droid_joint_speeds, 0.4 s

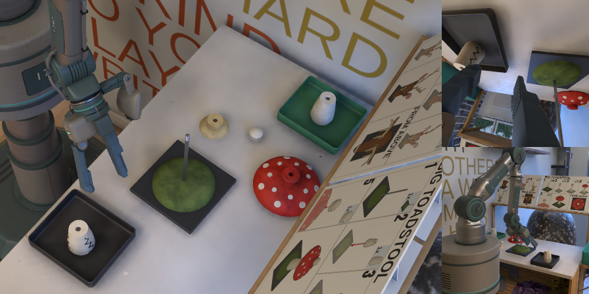R joints 12 42 145 1 -47 -1, 469 -101 110, 61 -15 -78, 23 97 -1, 62. Torso joints 318. Camera 997 -574 1317, -29 46 -84, 77 63 8

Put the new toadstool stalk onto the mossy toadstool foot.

[-0.69, -0.10, -0.05, -0.01, 0.36, 0.01, 0.31, 0.000]
